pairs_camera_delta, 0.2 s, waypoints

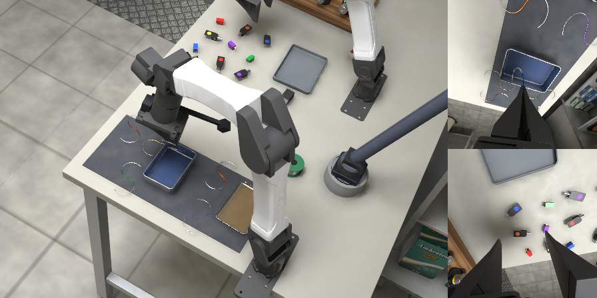R 105 -373 1652, -11 60 79, -50 66 -56, 75. L -111 -11 1390, -25 52 81, -32 75 -58, 1. Camera 1231, 12 -57 -81

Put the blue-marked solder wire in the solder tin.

L: position x=+1 y=+1 z=+0 rotation rx=+0.0 ry=+0.1 rz=+0.0 grip=-1
